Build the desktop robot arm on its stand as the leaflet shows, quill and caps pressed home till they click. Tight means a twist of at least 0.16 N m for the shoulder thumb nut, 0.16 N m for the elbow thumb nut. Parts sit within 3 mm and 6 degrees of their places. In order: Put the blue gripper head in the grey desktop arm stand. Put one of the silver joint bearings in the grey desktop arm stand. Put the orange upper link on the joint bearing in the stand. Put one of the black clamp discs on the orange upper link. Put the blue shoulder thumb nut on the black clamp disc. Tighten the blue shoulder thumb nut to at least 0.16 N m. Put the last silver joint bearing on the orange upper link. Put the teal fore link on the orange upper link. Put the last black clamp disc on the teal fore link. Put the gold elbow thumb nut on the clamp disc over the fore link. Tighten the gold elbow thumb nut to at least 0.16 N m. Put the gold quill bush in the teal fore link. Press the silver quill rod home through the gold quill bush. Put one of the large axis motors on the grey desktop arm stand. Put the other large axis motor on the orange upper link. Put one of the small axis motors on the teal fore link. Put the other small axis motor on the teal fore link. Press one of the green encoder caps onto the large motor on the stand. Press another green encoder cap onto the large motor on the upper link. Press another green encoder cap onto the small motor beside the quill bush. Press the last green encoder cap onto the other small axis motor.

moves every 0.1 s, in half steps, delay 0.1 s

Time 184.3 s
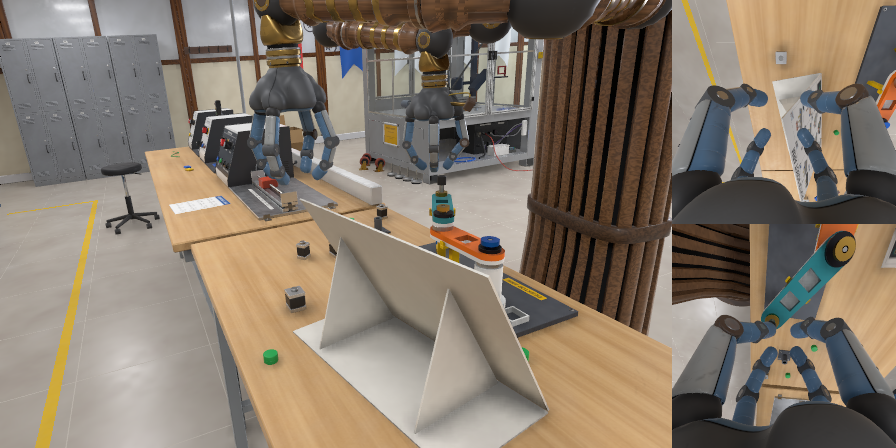C519 R556562528501600500402501522042t500468678i530499678m500530678r470500678e500475614 L478546459501600500537500593070t500545679i545500679m500455678r455500679e567484405

R416548479500502502500m500509500r491500500 L479564537
R414552495500504502500i504500500 L487570526
R413552509t500499500e505522540 L493574519
R415552520e506516544 L496578511
R416552528500502502500 L499580508
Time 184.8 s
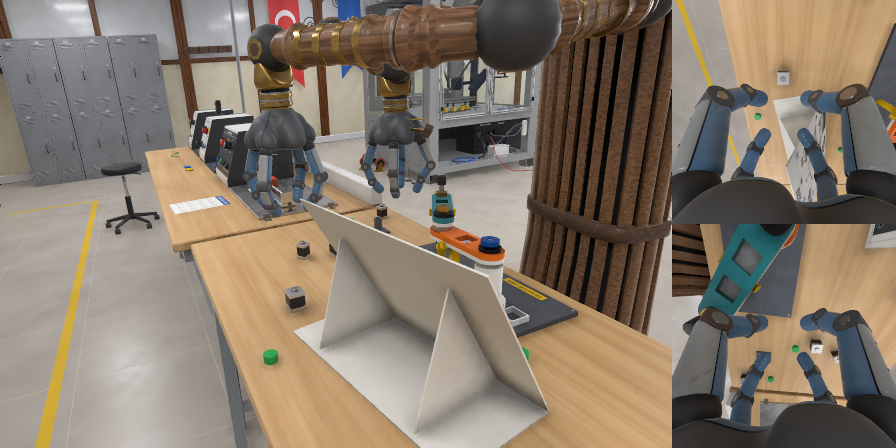C519 R532575523501600500403501524069t500456679i544500679m500544679r456500679e501481620 L472565468501600500537500593070t500545679i545500679m500455678r455500679e561493413

R415550532499504504500 L501582504e500544514
R417550534 L504582503e500540514
R419552534500502502500 L502576500e501542514
R419552532 L502574500e499540516
R428552530500502502500 L502566500e499534516
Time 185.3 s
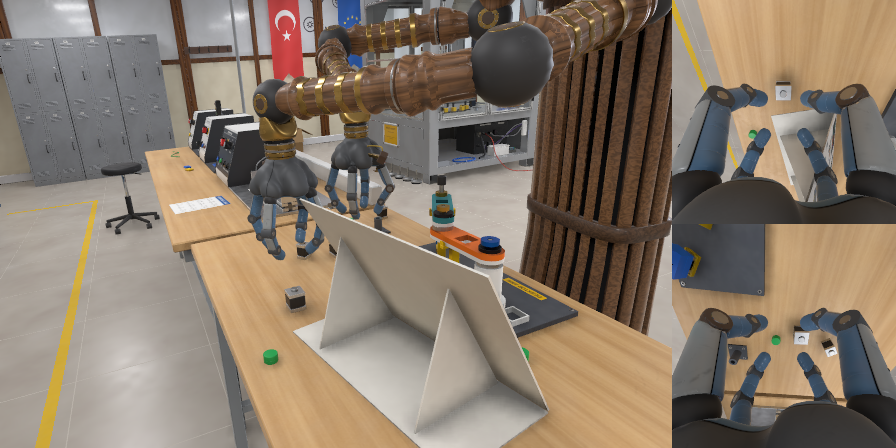C519 R509589532501600500404501526069t500455679i545500679m500545679r456500679e504486631 L472588469501600500537500593070t500545679i545500679m500455678r455500679e561505416

R443552524 L504556501e499532516
R465544516500502502500 L502542500e498524514
R484532507 L504530501
R497516504 L504512501
R502504502 L502502500
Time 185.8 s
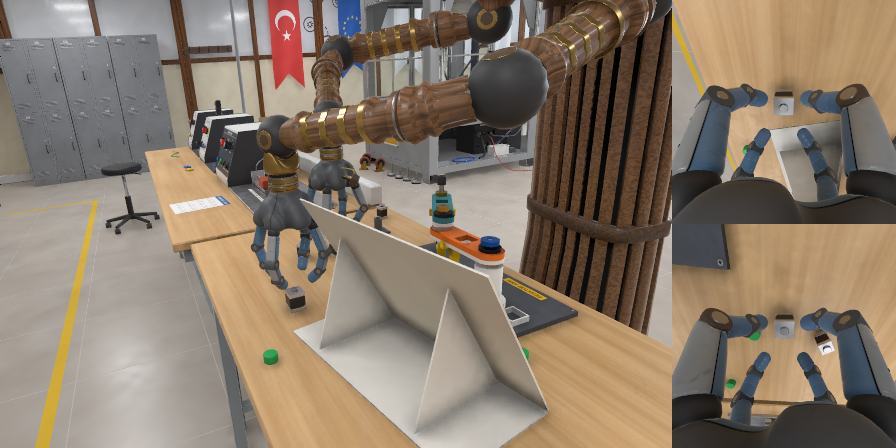C519 R495602538501600500404501528069t500455679i545500679m500545679r456500679e505493634 L472603469500600500537500593070t500545679i545500679m500455678r455500679e562512419

hold
hold
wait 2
R502498498 L504498499
R503498496
L502498498
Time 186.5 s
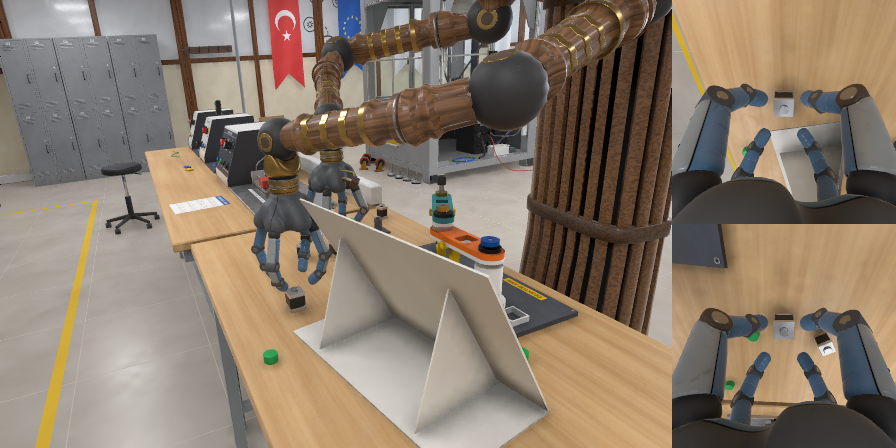C519 R495603538500600500404500528069t500455679i545500679m500545679r456500679e505493634 L472603469500600500537500593070t500545679i545500679m500455678r455500679e562512419

hold
hold
hold
L502518500t500495500i495500500m500504500r505500500
L502536500
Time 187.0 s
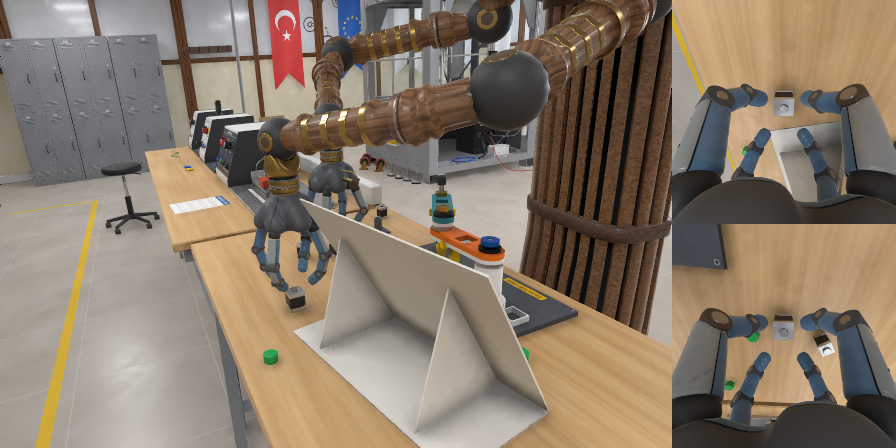C519 R495603538500600500404500528069t500455679i545500679m500545679r456500679e505493634 L472603469500600500537500593070t500545679i545500679m500455678r455500679e562512418

L504540503t500495500m500504500
L502530500t500499500i499500500m500501500r501500500
L502520500t500497499i495500499m500504499r505500499
L502512498t500499500i498500500m500501500r502500500
Lt500498499i498500499m500502499r502500499
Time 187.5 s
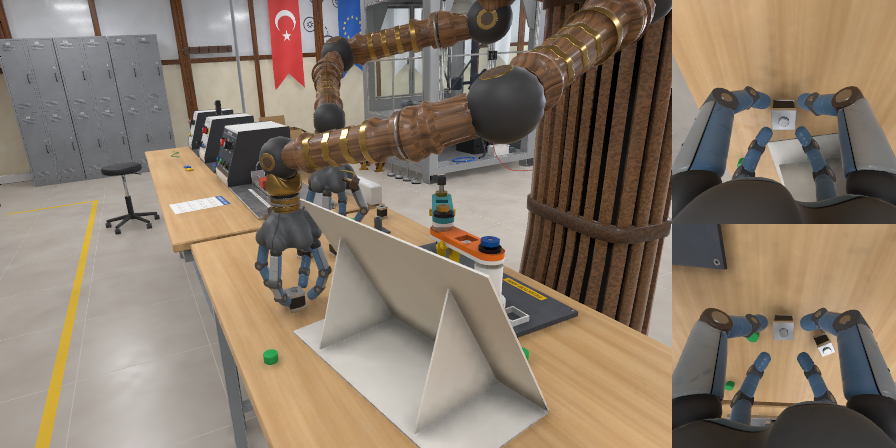C519 R495603538500600500404500528069t500455679i545500679m500545679r456500679e505493634 L472612469500600500537500593058t500539678i538500678m500461678r462500678e562517421

Lt500496499i494500498m500506498r506500498
L502498500t500501500i500500501m500499500r500500501
Lt500498499i497500499m500503499r503500499
Lt500500501i501500501m500499502r499500501
Lt500497501i497500501m500501502r503500501
Lm500502501
Lt500496500i496500500m500504500r504500500
Lt500495500i499500500m500505500r500500499
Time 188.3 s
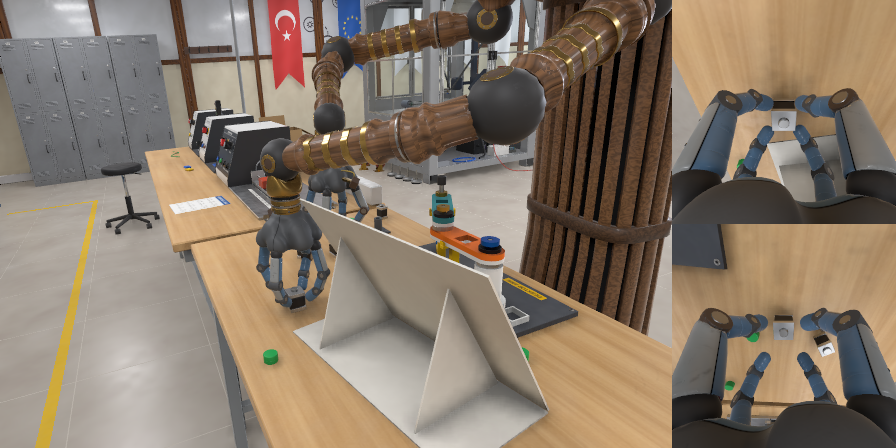C519 R495603538500600500404500528069t500455679i545500679m500545679r456500679e505493634 L472613469500600500537500593051t500535679i534500679m500464679r466500679e562518421

Lm500505500
Lt500499499i495500498m500503498r505500498
Lt500496497i491500496m500507496r510500497
hold
Li492500497
Lr508499498
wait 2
L502496500
L502492500e495492503
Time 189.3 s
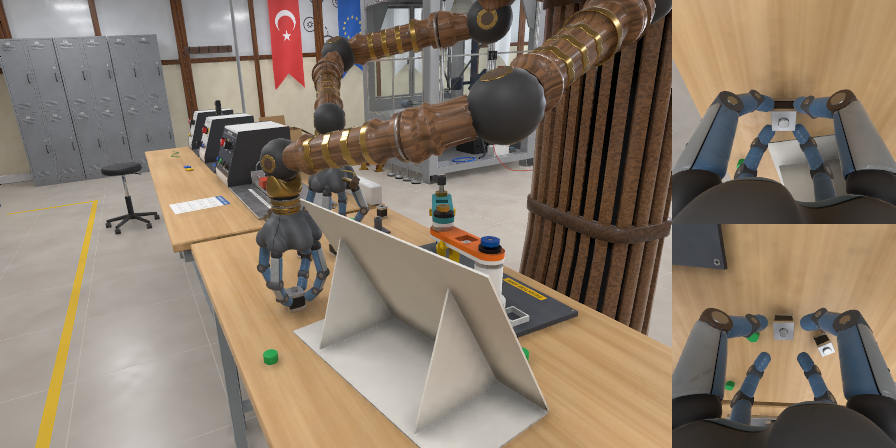C519 R495603538500600500404500528069t500455679i545500679m500545679r456500679e505493634 L472613469500600500537500593047t500533678i533500679m500466678r467500679e562518421

L502472500e494482497
L502448500e495476493
L504422501e496464487
L502400500e494456487
L502390500e494454487
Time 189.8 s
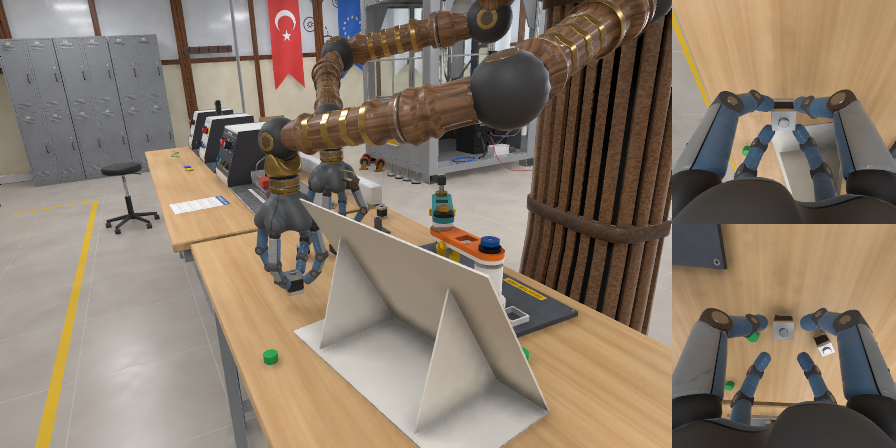C519 R495603538500600500404500528069t500455679i545500679m500545679r456500679e505493634 L472600469499600500537500593047t500533678i533500679m500466678r467500679e562512418

L506390503500502498500e492450488
L510392502500504498500e492444488
L513392504500506498500e498448487
L523394506500508498500e502454486
L537400509500512498500e507456483
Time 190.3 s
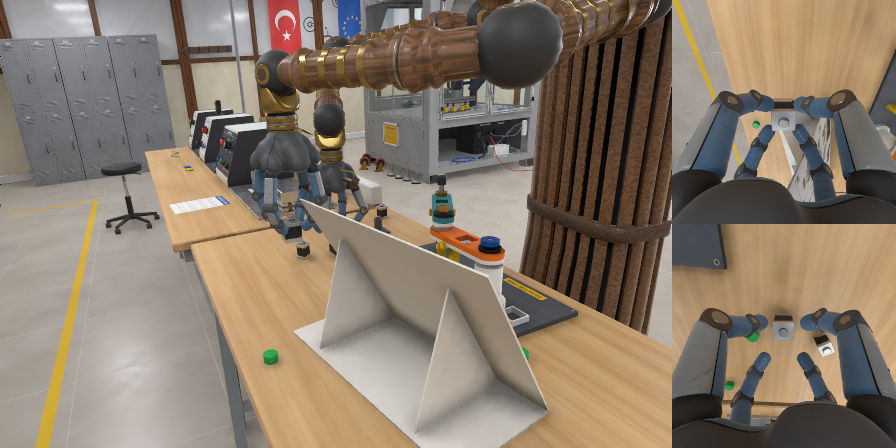C519 R495603538500600500404500528069t500455679i545500679m500545679r456500679e505493634 L474571469499600500540500592047t500533678i533500679m500466678r467500679e562498412

L553416511500520500500r508500496e516462476
L567436514500526498500e523474474
L581462514500530498500e530488471
L593484514500534498500e536498468
L599494505500538498500e545502463
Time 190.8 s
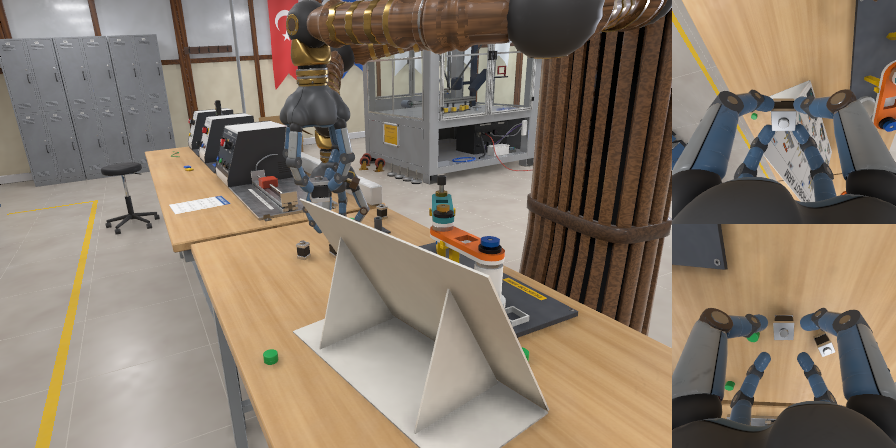C519 R495603538500600500404500528069t500455679i545500679m500545679r456500679e505493634 L492554472499600500560501580047t500533678i533500679m500466678r467500679e569489404

L600498495502540498500e551504462
L600498487503540496500e560504458
L601498481501542496500e564506459
L600498475500542498500e570504460
L597500470500540498500e574504462
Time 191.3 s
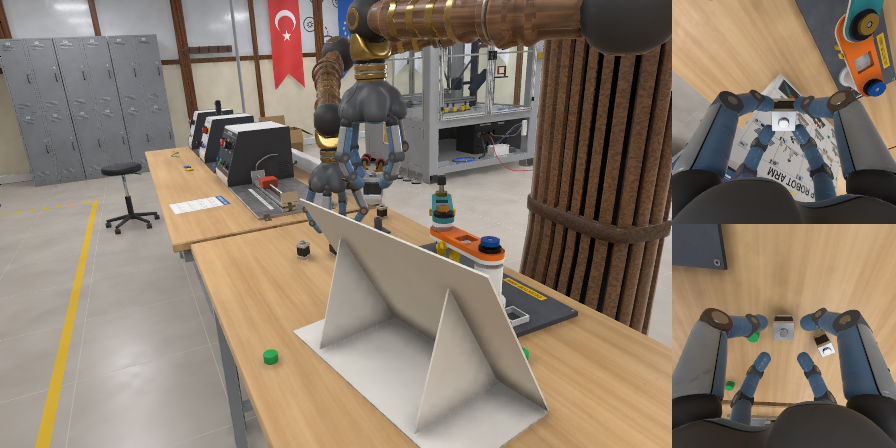C519 R495603538500600500404500528069t500455679i545500679m500545679r456500679e505493634 L519553468499600500586501552047t500533678i533500679m500466678r467500679e586489391

L595498466501540496500e578498463
L595498466501542496500e584496464
L594498464500540498500
L594500462500540498500
L594506462500540498500
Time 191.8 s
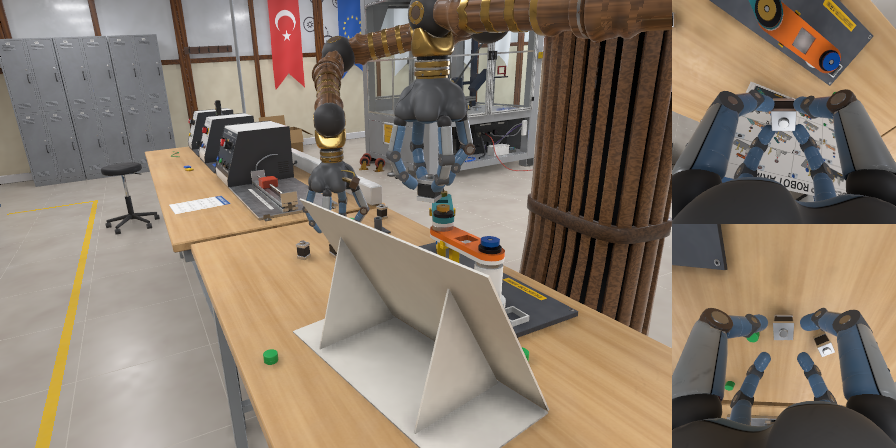C519 R495603538500600500404500528069t500455679i545500679m500545679r456500679e505493634 L544553458499600500599501516047t500533678i533500679m500466678r467500679e610489380

L592512461500540498500e603498482
L588524463500538498500
L583538466498536498500
L574556471498532498500
L563570475500526498500
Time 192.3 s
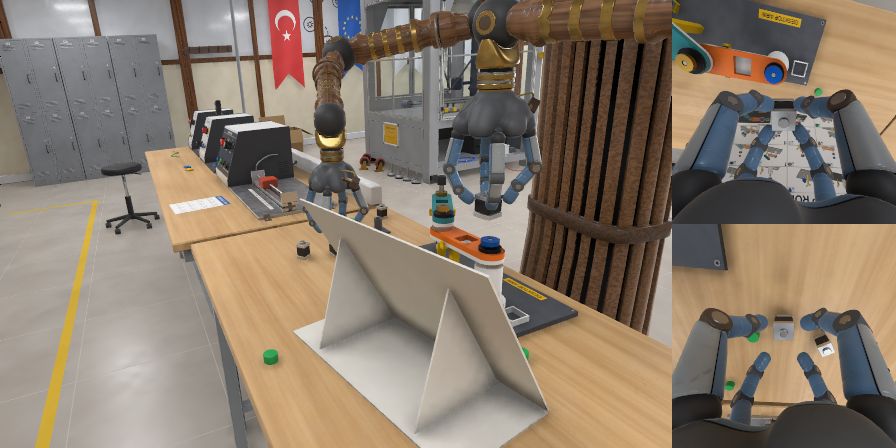C519 R495603538500600500404500528069t500455679i545500679m500545679r456500679e505494634 L568561447500600500598501479047t500533678i533500679m500466678r467500679e641491375

L548582482500520498500e563532509
L535592488498514500500e543534510
L522598492498510500500i492499497r507501497
L513598498
L506592501
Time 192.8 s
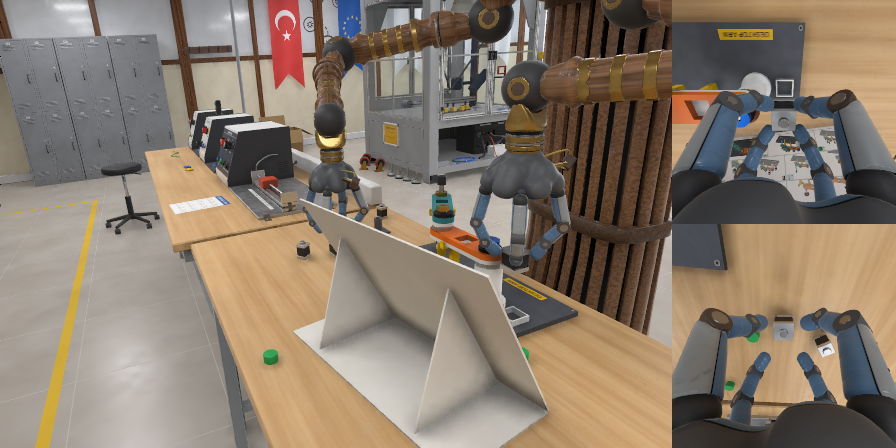C519 R495603538500600500404500528069t500455679i545500679m500545679r456500679e505494634 L578587442501600500593500464047t500533678i533500679m500466678r467501679e658501377

L504584503
L504562503
L502538502
L502516502
hold
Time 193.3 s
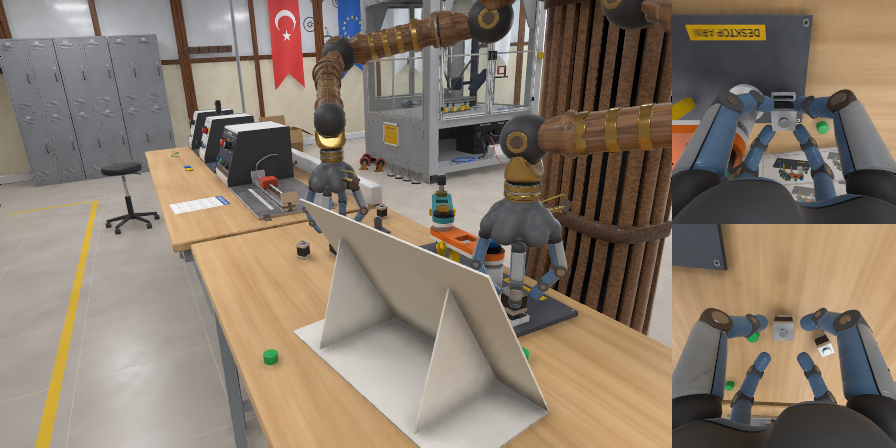C519 R495603538500600500404500528069t500455679i545500679m500545679r456500679e505493634 L578605442501600500593499464047t500533678i533500679m500466678r467501679e659512381

hold
hold
L500498502r508499497
L499498504500502500500
L497500504498502500500
L497502504498502500500
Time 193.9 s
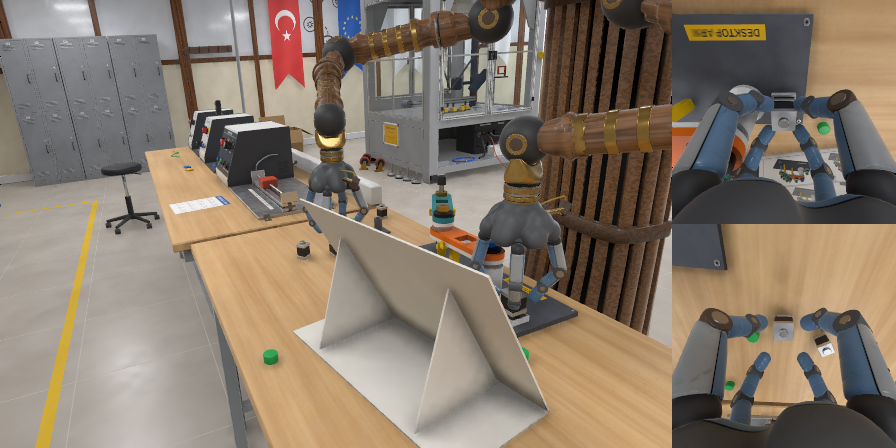C519 R495603538500600500404500528069t500455679i545500679m500545679r456500679e505493634 L578606442501600500593499463047t500533678i533500679m500466678r467500679e659513381

L499504504
L500504502
L502504502
L502504502
hold
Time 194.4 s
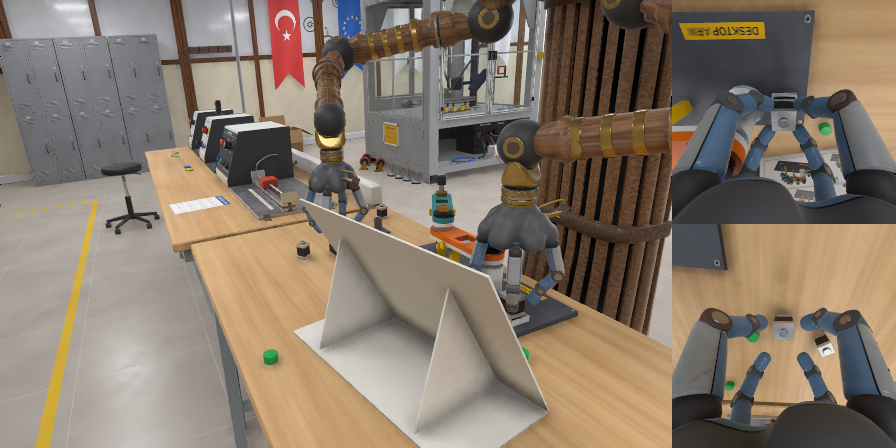C519 R495603538500600500404500528069t500455679i545500679m500545679r456500679e505493634 L578607442501600499593499463047t500533678i533500679m500466678r467500678e658513381

hold
L502496502
L502492502
L502488502
L502486502
L502490502
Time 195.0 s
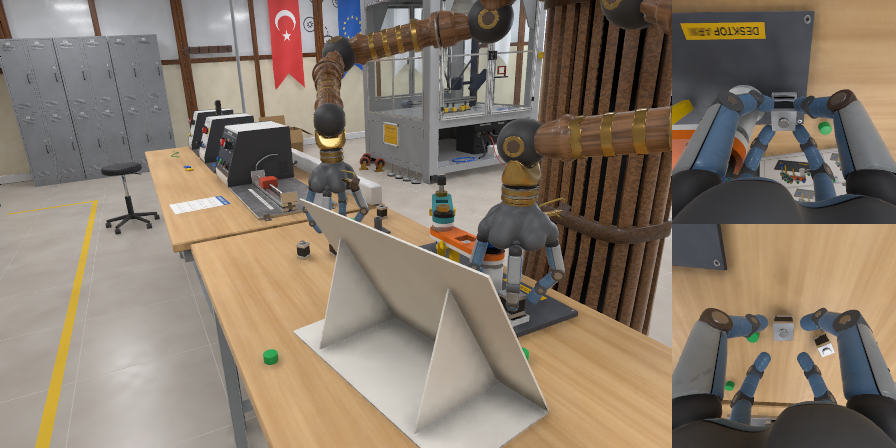C519 R495603537500600500404500528069t500455679i545500679m500545679r456500679e505494634 L577606442501600500593499463047t500533678i533500679m500466678r467500678e658513381

L502496502
hold
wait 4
L501498504
hold
hold
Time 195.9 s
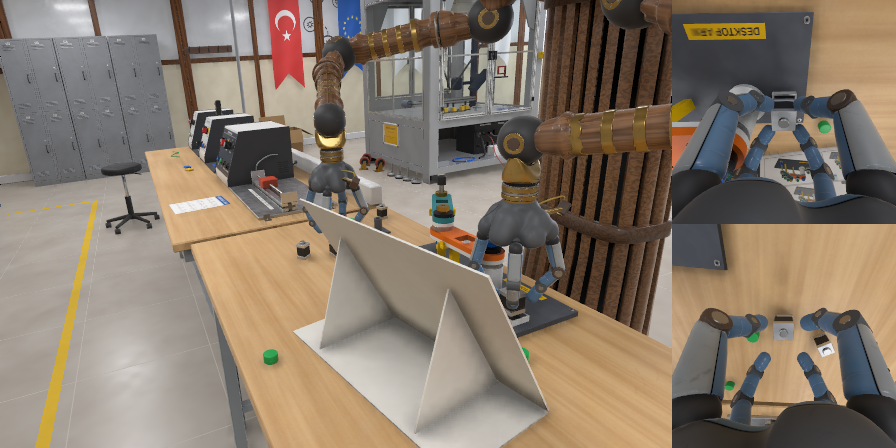C519 R495603538500600500404500528069t500455679i545500679m500545679r456500679e505493634 L577606442501600500593499463047t500533678i533500679m500466678r467500678e658513381

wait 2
L500500500500498502500
L500504500
L502506502
L502504502
L502504502
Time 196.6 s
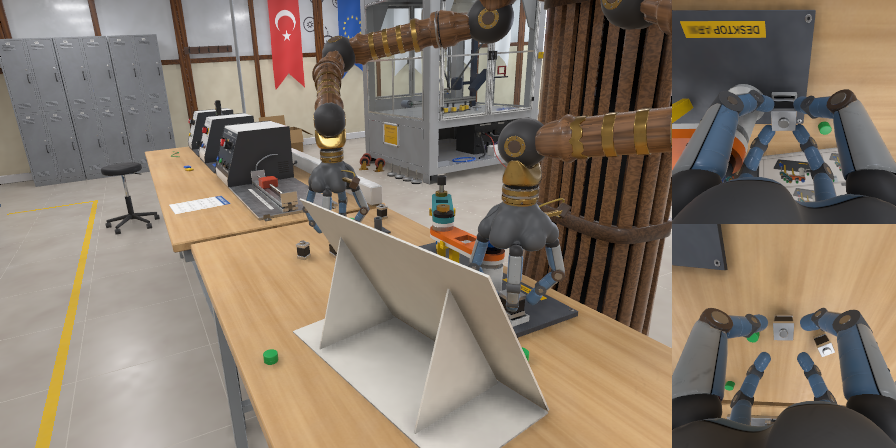C519 R495603538500600500404500528069t500455679i545500679m500545679r456500679e505493634 L577607442500600499593500464047t500533678i533500679m500466678r467500678e658514381

hold
Li492501497r507499498
hold
hold
L502496502
L502492502
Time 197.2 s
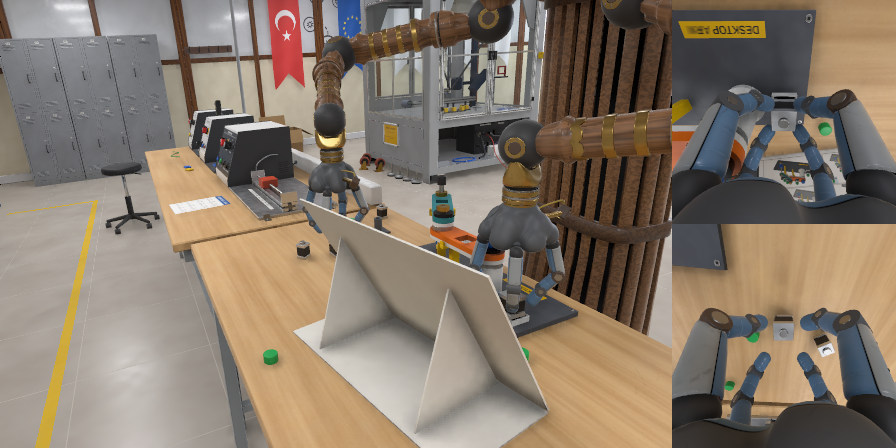C519 R495603538500600500404500528069t500455679i545500679m500545679r456500679e505494634 L577607442500600499593500464047t500533678i533501679m500466678r467500679e658514381

L500488502
L500486502
hold
hold
hold
L504500503498498500500i492499497r507500497
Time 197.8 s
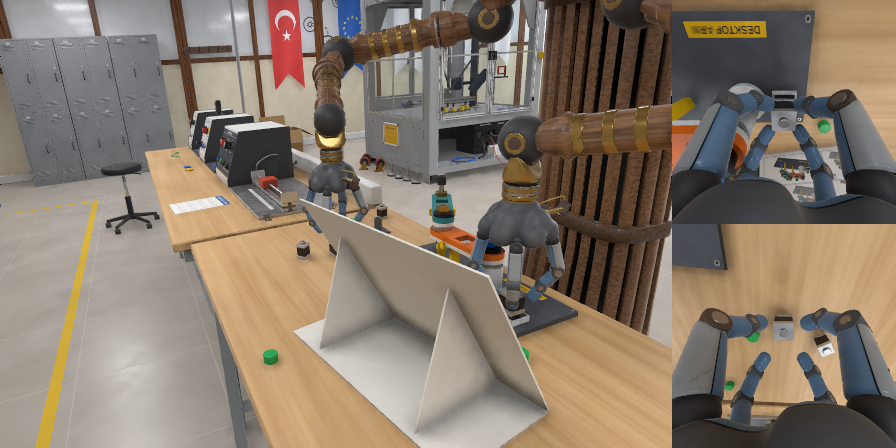C519 R495603538500600500404500528069t500455679i545500679m500545679r456500679e505493634 L577605442500600500593500464047t500533678i533501679m500466678r467500679e658513381

L503502505
L503504505
L502504502
L502504502
L502504502
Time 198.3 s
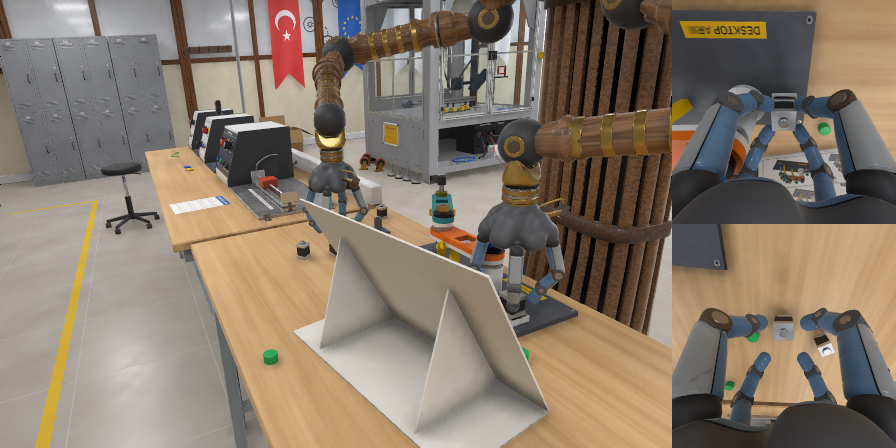C519 R495603538500600500404500528069t500455679i545500679m500545679r456500679e505493634 L578607442500600499593499464047t500533678i533500679m500466678r467500679e658514381

hold
L500502502
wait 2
L500496502
L500490502
L502486502
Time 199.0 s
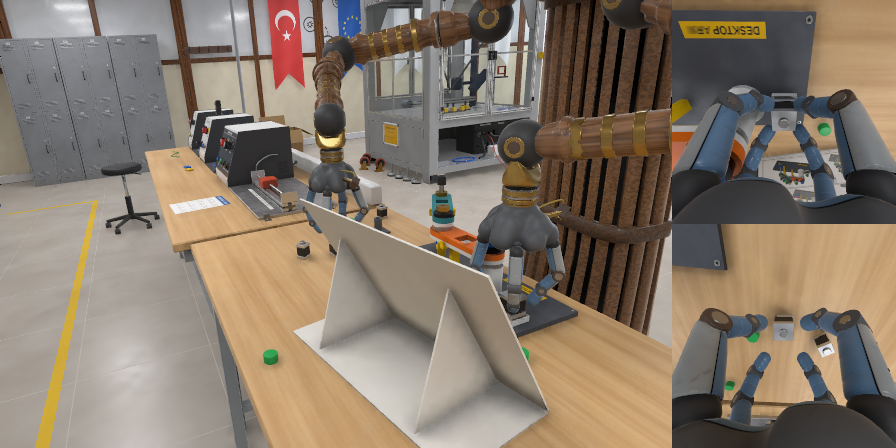C519 R495603538500600500404500528069t500455679i545500679m500545679r456500679e505494634 L578607442500600499593499464047t500533678i533500679m500466678r467501679e658514381

L502486502
hold
hold
hold
L504500503
L504502501
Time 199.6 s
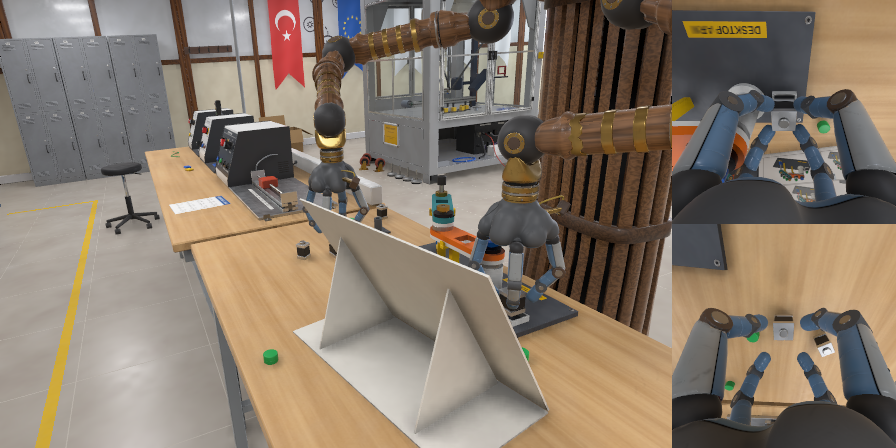C519 R495603538500600500404500528069t500455679i545500679m500545679r456500679e505493634 L578606442500600499593499464047t500533678i533500679m500466678r467500679e658513381

L504504501
L502506502500502500500
L502506502
L500504502500500500500
L500502502
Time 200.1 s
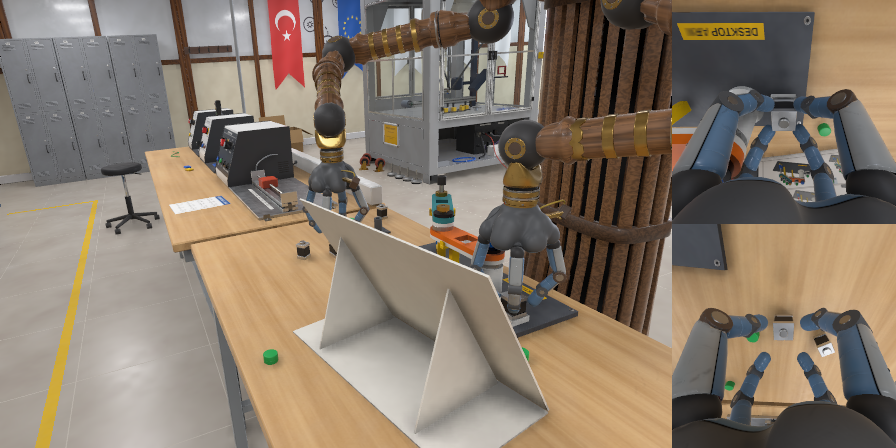C519 R495603538500600500404500528069t500455679i545500679m500545679r456500679e505493634 L578608442500600499593499464047t500533678i533500679m500466678r467500679e658514381

hold
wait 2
L502500502
L502504502
L502508502
L502508502
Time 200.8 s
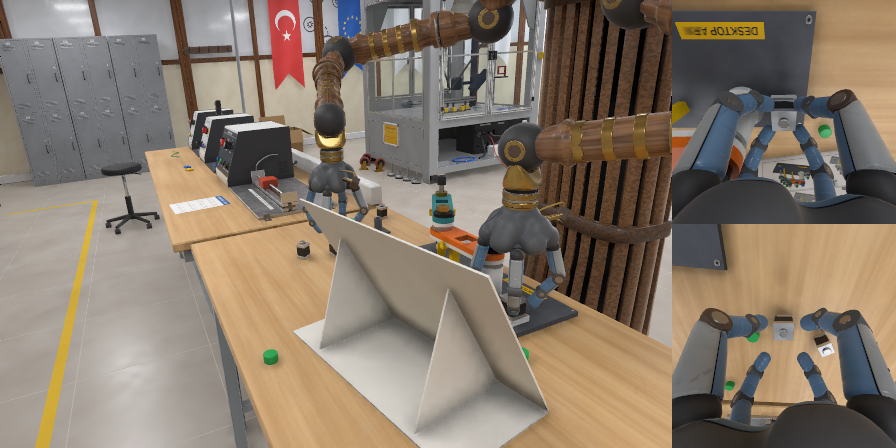C519 R495603538500600500404500528069t500455679i545500679m500545679r456500679e505493634 L578609442501600499593499464047t500533678i533500679m500466678r467501679e658515381

L502506502
hold
hold
L502498502
hold
L502498502
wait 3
R502518502t500505500i495500500m500495500r505500500 L502500502t500498499i496500499m500503499r504499499
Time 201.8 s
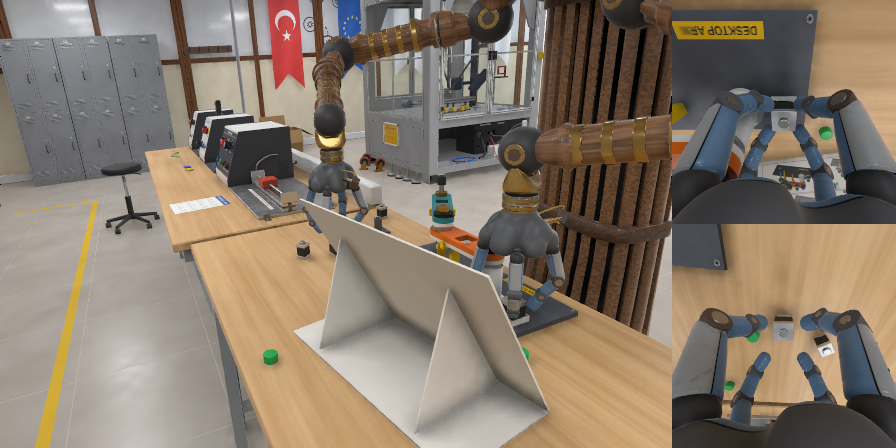C519 R495603538500600500404500528069t500455679i545500679m500545679r456500679e505494634 L578610442500600499593499464047t500533678i533500679m500466678r467500679e658515381

R501538504 Lt500501500i499500500m500501500r501500500
R501540504t500505500i495500500m500495500r505500500 Li501500500m500499500r499500500
R502530502t500505500i495500500m500495500r505500500 Lt500502500i502500500m500498500r498500500
R504520503t500505500i495500500m500495500r505500500e501512494 Lt500502500i502500500m500498500r498500500
R502514502t500505500i495500500m500495500r505500500e499504494 Lt500503500i503500500m500497500r497500500
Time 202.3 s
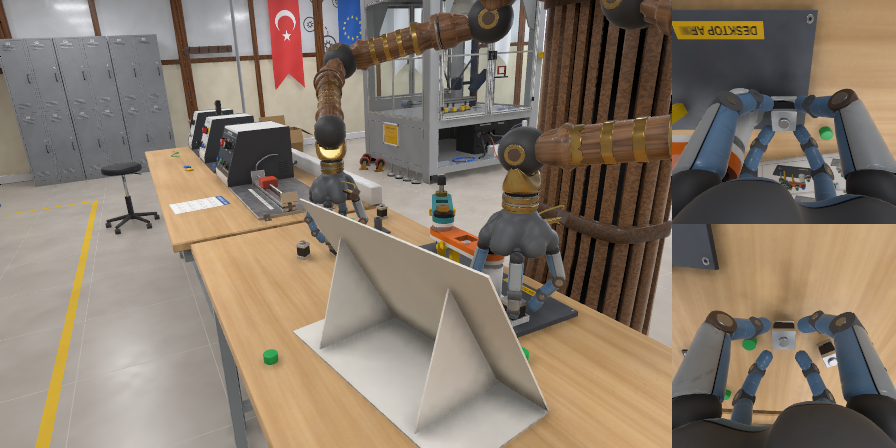C519 R495611538500600500404500528057t500462679i539500679m500539679r461500679e506499633 L578610442500600499593499464050t500534678i534500679m500465678r465501679e658515382

Rt500505500i495500500m500495500r505500500 Lt500503500i504500500r496500500
R502500500t500505500i495500500m500495500r505500500 Lt500503500i504500500m500498500
Rt500499500i498500500m500495500r505500500 Lm500498501
R502500502t500503498i496500498m500496498r504500498
Rt500506497i492499496m500491496r508500496 L500494502t500498501i497500500m500502501r503499500
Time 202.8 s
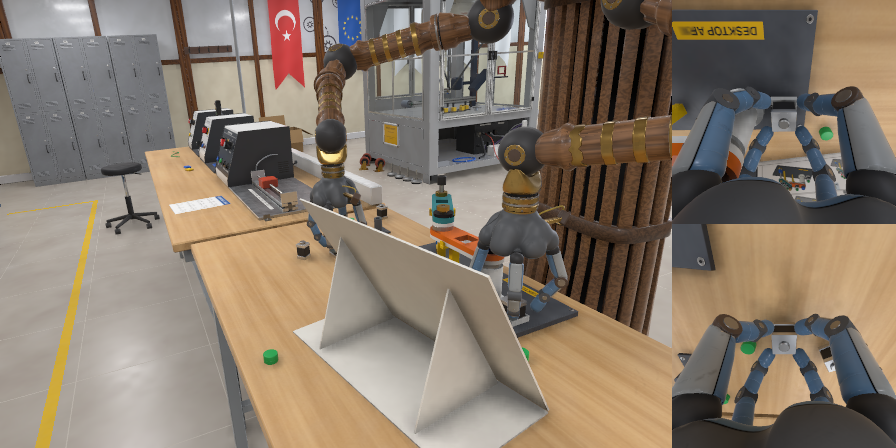C519 R495613538500600500404500528048t500466679i534500680m500534680r466500680e506499632 L578610442500600499593499464058t500539678i539500679m500461679r461501679e658515382

R502498502m500492496 L502478500t500496501i495500500m500505500r505499500
R502492500 L502456500i495500500m500506500r505500500
R504476499m500493497 L503430496t500495500i495500500m500506500r506500500
R507458493i493500497 L503412492500502500500t500496498i495500498m500505498r505500498
R523444474 L506408479500504500500t500498500i498500500m500502500r502500500
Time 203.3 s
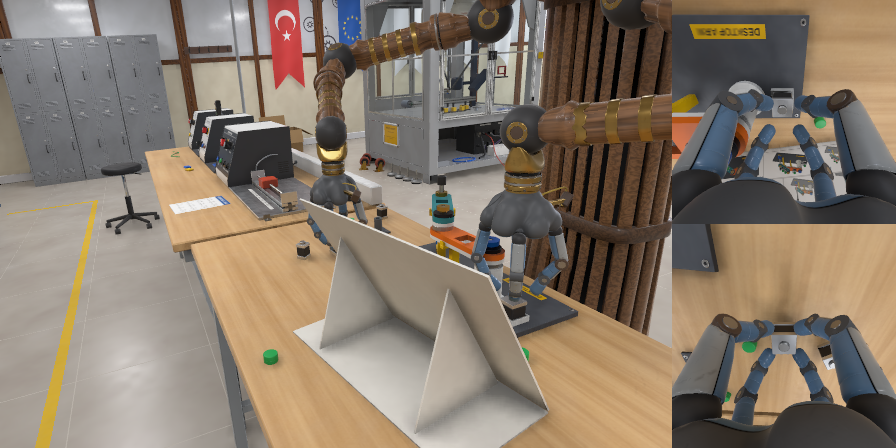C519 R496610537500600500404500528046t500467679i533500679m500533679r467500679e506499632 L578598441500600499593499464046t500533679i533500679m500467679r467500679e659511380

R540442448500502500500e487478461 L507414463502506500500t500498500i497500499m500504499r503500499
R551446432e484482440 L510434443502508500500t500496499i493500498m500507498r507500498
R556450423500502500500e486488432 L513456427500510500500t500499500i500500501m500499500r500500501
R559452421e487488425 L515480413500512498500i502500501r498500501
R558454423500502500500e490488421 L516496407500512500500t500502501
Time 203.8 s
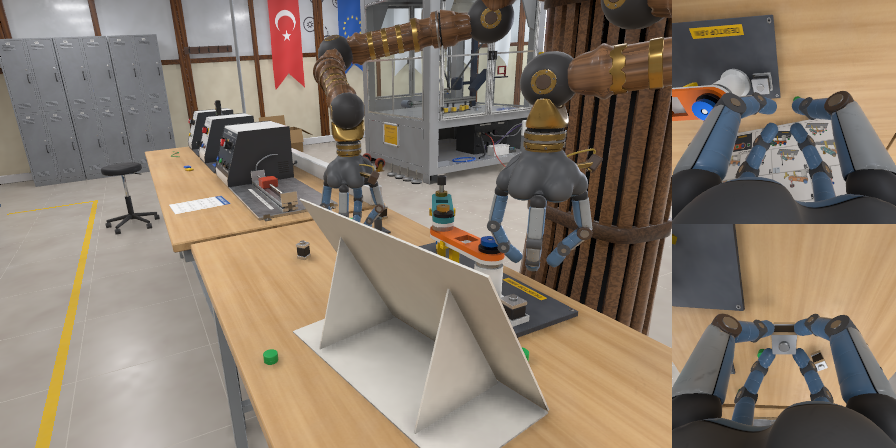C519 R507596520500600500404500529046t500467679i533500679m500533679r467500679e502493621 L580581426500600500590500457038t500530678i529500678m500472678r471500678e669493378

R558454425500504500500e493490424 L515508413500512500500
R558452425e496486420 L515516426500510500500
R560454425e498486418 L509522451500506502500
R564454428498502500500e502488419 L506522477498504502500
R567454431e506488420 L503512494
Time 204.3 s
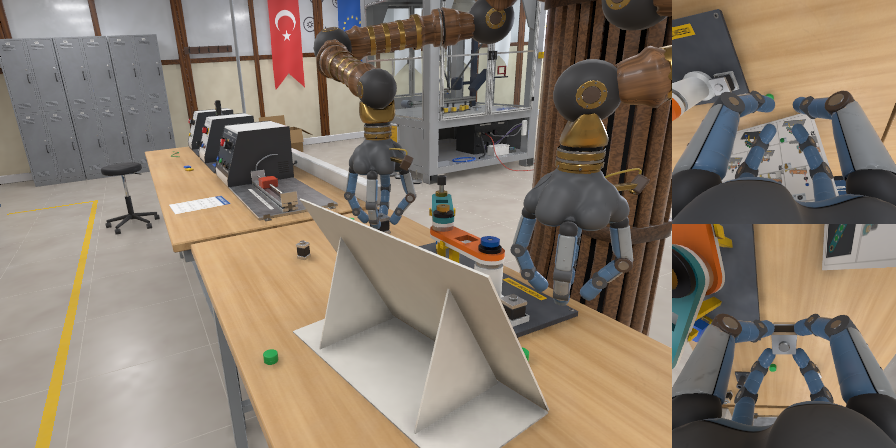C519 R523583498500600500405499532046t500467679i533500679m500533679r467500679e500489599 L583585406500600501586500449043t500531679i531500679m500469679r469500679e680488380

R570452435500502500500e511488415 L502502500498500500500
R576454440500502498500e515490417
R581454445498502500500e516484422 L501498504
R587456457498502500500e517484428
R593460468500502500500e518492434
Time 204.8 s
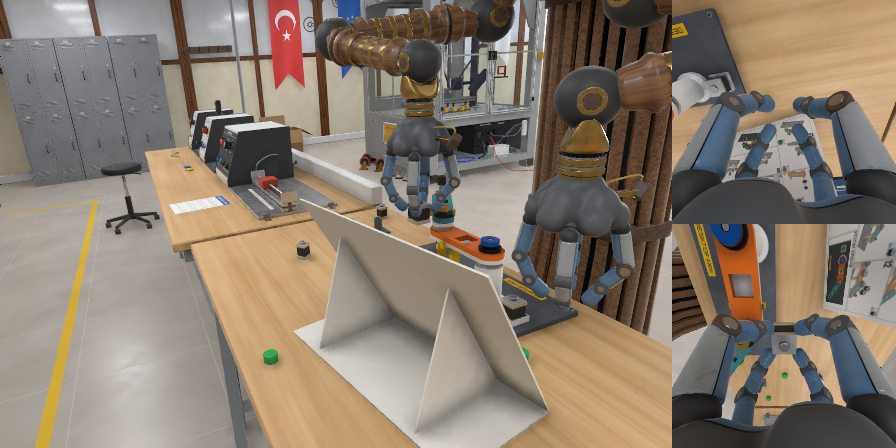C519 R543571480500600500406500534046t500467679i533500679m500533679r467500679e503485577 L583587406500600500586500448043t500531679i532500679m500469679r469500679e680488380

R587476479500502500500e519494440
R576500483e520506447
R555528489e517524460
R535548496498502500500e512532476
R518550499e508532487
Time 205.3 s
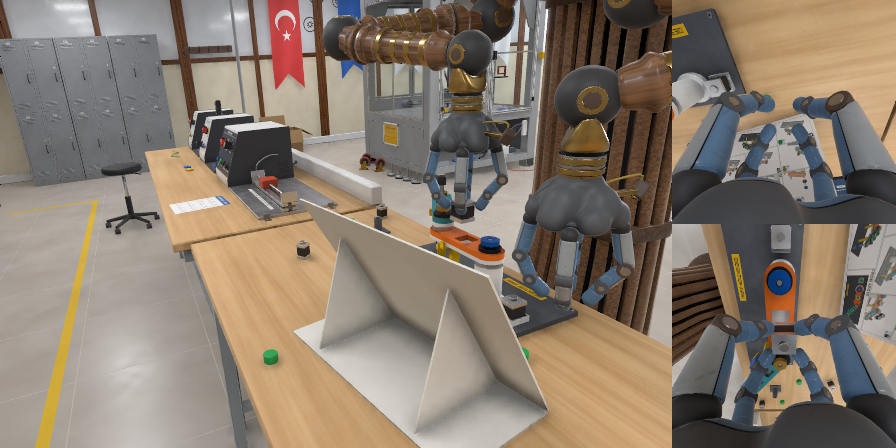C519 R562572474499600500406499535046t500467679i533500679m500533679r467500679e507485562 L583586406500600500586500448043t500531679i532500679m500469679r469500679e680489380

R506538503e505528497
R501518504e502516500
Re503502496
R502498502
hold
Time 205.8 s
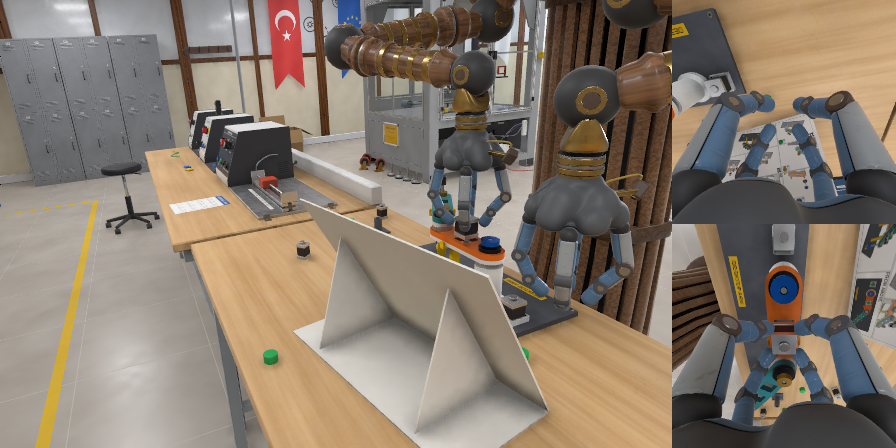C519 R564579474499600500407500536046t500467679i533500679m500533679r467500679e508491561 L583586406500600500586500448043t500531679i532500679m500469679r469500679e680488380

hold
hold
R499496504
hold
R501496504
hold
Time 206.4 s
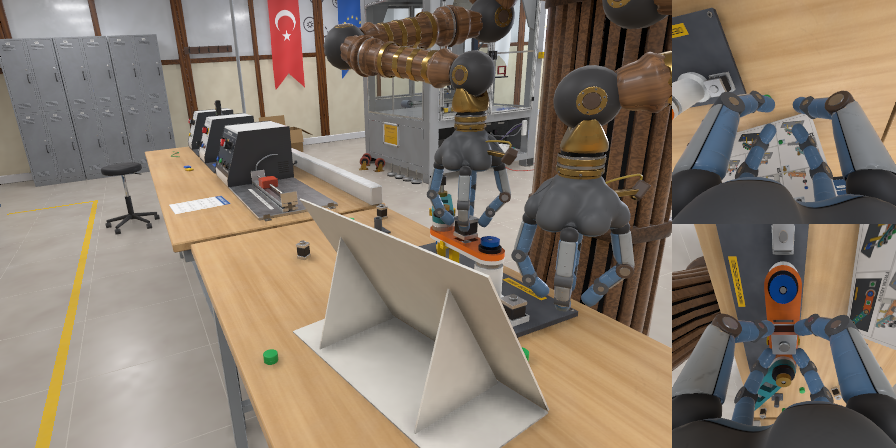C519 R564579474500600500407500536046t500467679i533500679m500533679r467500679e508490561 L583586406500600500586500448043t500531679i532500679m500469679r469500679e680488380

hold
R502498502502500500500
R502500500
R502504500502500500500
R502508502
R502506502
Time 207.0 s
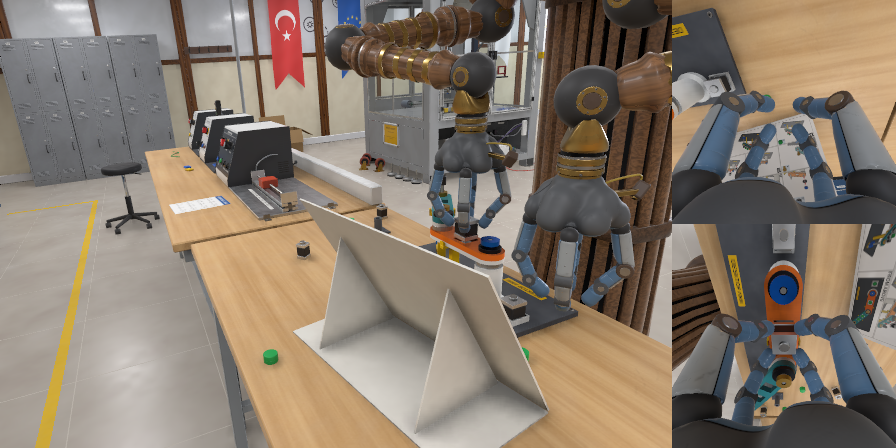C519 R564580474500600501407499536046t500467679i533500679m500533679r467500679e509491560 L583586406500600500586500448043t500531679i532500679m500469679r469500679e680488380

R502504502
R502502502
hold
hold
hold
R502500502t500505498r507499497
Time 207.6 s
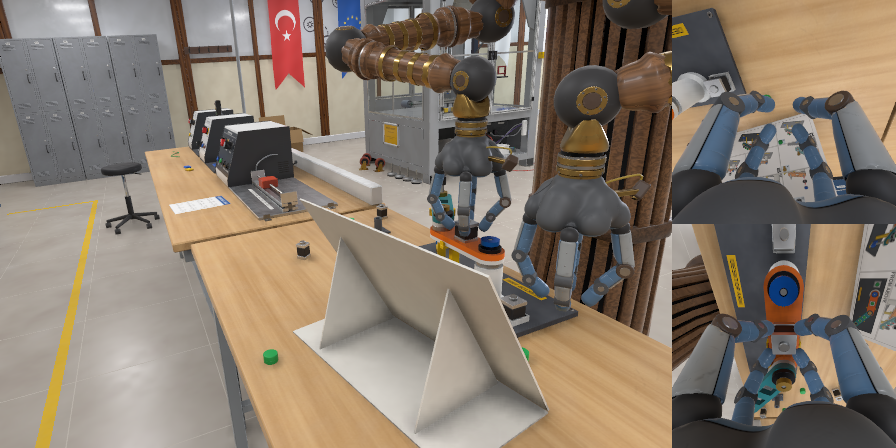C519 R564581474500600501407499536046t500467679i533500679m500533679r467500679e509492560 L583586406500600500586500448043t500531679i532500679m500469679r469500679e680488380

R502504502
R502508502
R501508504
R501506504
hold
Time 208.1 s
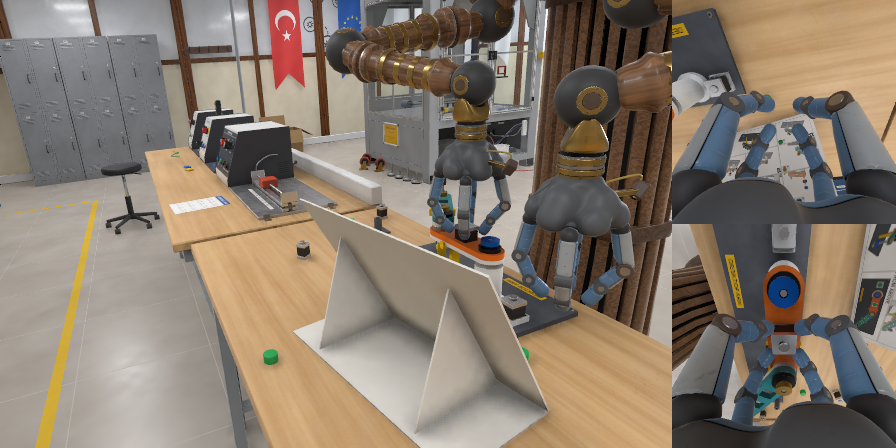C519 R564583474500600501407499536046t500467679i533500679m500533679r467499679e509493560 L583586406500600500586500448043t500531679i532500679m500469679r469500679e680488380

hold
Rt500504499i495500498m500494497r505500498
R502498502t500501499i498500499m500498499r502500499
Rt500499500i501500500m500501500r499500500
R502494502t500499500i501500500m500501500r499500500
R502476502t500498500i502500500m500502500r498500500
R497454504t500498500i502500500m500502500r498500500e496472499
R487436506500498500500t500496500i504500500m500505500r495500500e490456508
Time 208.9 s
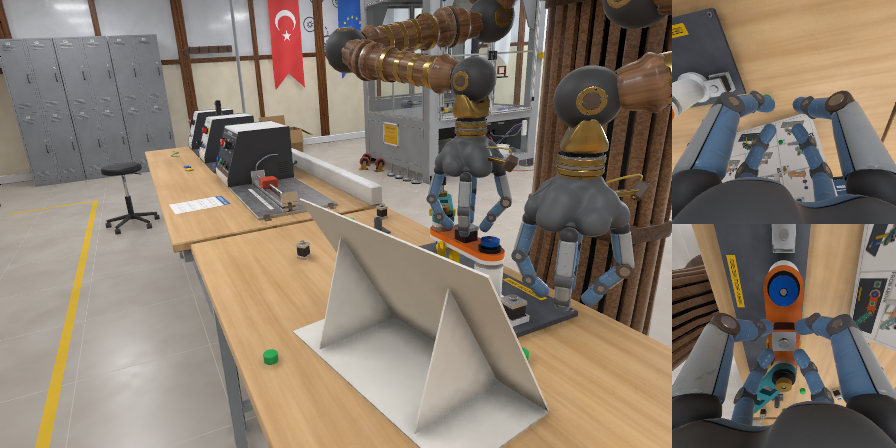C519 R564580474500600501407499536050t500465679i535500679m500535679r465499679e509492560 L583586406500600500586500448043t500531679i532500679m500469679r469500679e680488380

R470428507500496500500t500496500
R447446511500492500500
R430472514500490498500
R414500517500488498500i501500500e483498548
R405520522500486500500e486502546
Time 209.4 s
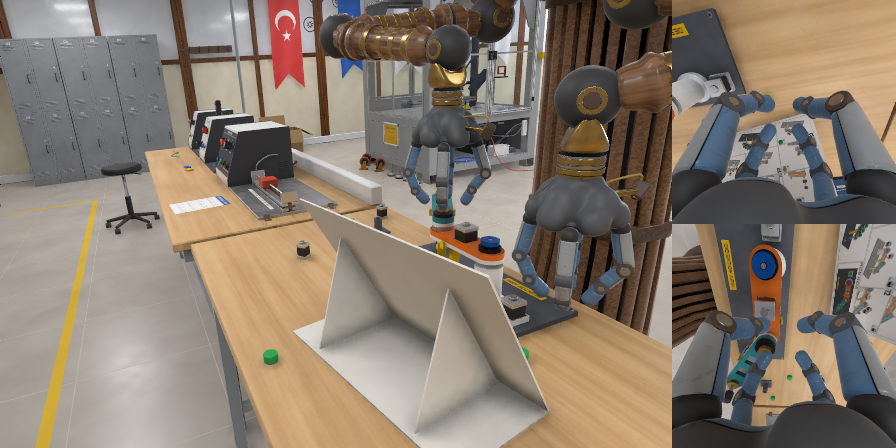C519 R550567476500600501404500529059t500460679i539500679m500540679r461499679e505484568 L583586406500600500586500448043t500531679i532500679m500469679r469500679e680489380

R405532530500486502500e487510551
R409534541500486502500e485512560
R412534549500486500500e487510563
R417534554500484500500
R420534559498484502500
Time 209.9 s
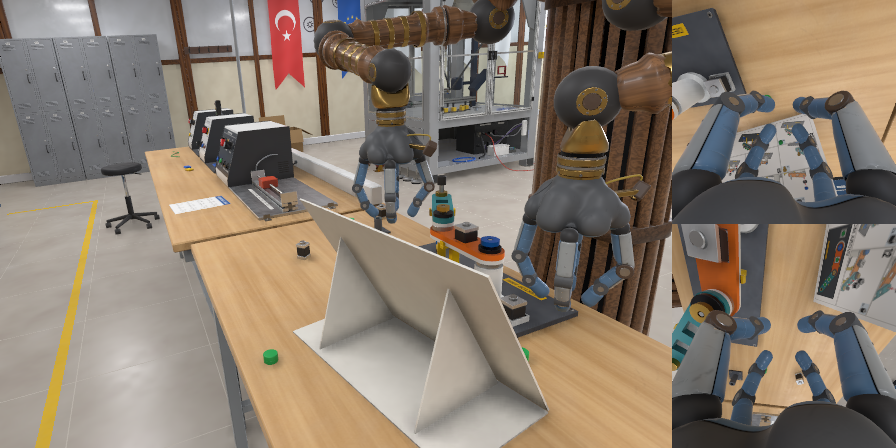C519 R525576487501600501401500515059t500460679i540500679m500540679r460499679e501486584 L583586406500600500586500448043t500531679i532500679m500469679r469500679e680489380

R424538564498486502500e494516568
R425534566500486500500e496510566
R425532568500486500500e499510563
R427534568500486502500e501512563
R429536571500486502500e502508557
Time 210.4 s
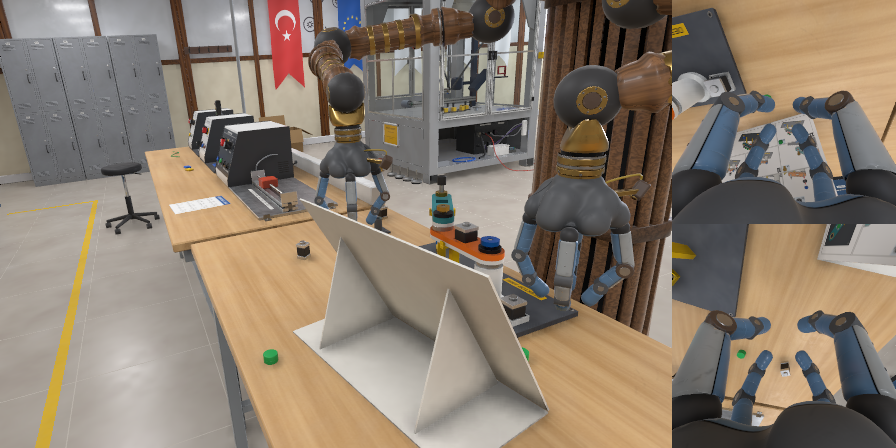C519 R503587505501600500400501501059t500460679i540500679m500540679r460499679e500489604 L583586406500600500586500448043t500531679i532500679m500469679r469500679e680488380

R431534571500486500500e504510556
R430534573500486500500e507514554
R431534571500484502500e507512550
R431534571500484502500e507510542
R436530566500488500500e508514536
